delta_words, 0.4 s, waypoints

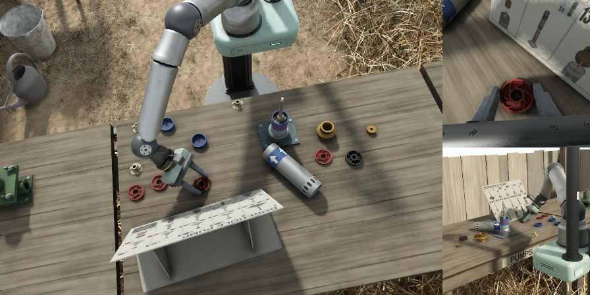R -151 1106 433, 65 71 -27, -38 0 -93, 51. Base. Camera 1124, -7 89 45, 100 8 0

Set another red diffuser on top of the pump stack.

R right 9 up 25 away 6 tipaway 0 close 17 B500500500
